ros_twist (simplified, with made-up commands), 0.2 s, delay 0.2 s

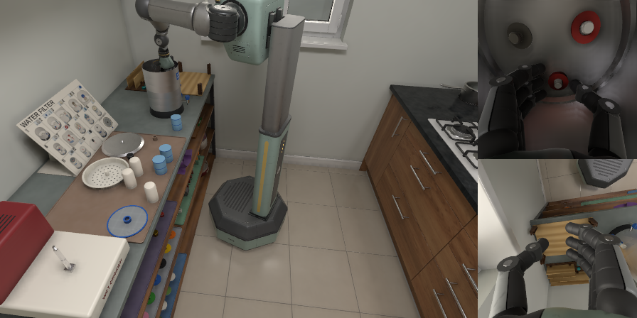R 438 -404 1221, 0 -1 -100, -28 96 -1, 25, tips 0 -23 145, 23 21 147, 0 21 146, -23 20 146. L 563 2 1012, 0 -3 -100, 96 -26 1, 38, tips 0 28 145, 23 -26 146, 0 -28 147, -23 -23 146. Base. Camera -443 1181 1723, 31 -69 -66, -90 -44 3

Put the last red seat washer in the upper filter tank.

right_twist: {linear: {x: 0.000, y: 0.000, z: 0.000}, angular: {x: 0.00, y: 0.00, z: 0.00}}
right_gripper: {position: 0.025}
right_thumb: {thumb_x: 0.000, thumb_y: 0.000, thumb_z: 0.000}
right_index: {index_x: 0.000, index_y: 0.000, index_z: 0.000}
right_middle: {middle_x: 0.000, middle_y: 0.000, middle_z: 0.000}
right_ring: {ring_x: 0.000, ring_y: 0.000, ring_z: 0.000}
left_twist: {linear: {x: -0.001, y: 0.001, z: 0.181}, angular: {x: 0.00, y: 0.00, z: 0.00}}
left_gripper: {position: 0.036}
left_thumb: {thumb_x: 0.000, thumb_y: 0.000, thumb_z: 0.000}
left_index: {index_x: 0.000, index_y: -0.005, index_z: 0.003}
left_middle: {middle_x: 0.000, middle_y: 0.000, middle_z: 0.000}
left_ring: {ring_x: 0.000, ring_y: 0.000, ring_z: 0.000}
cmd_vel: {linear: {x: 0.000, y: 0.000}, angular: {z: 0.00}}
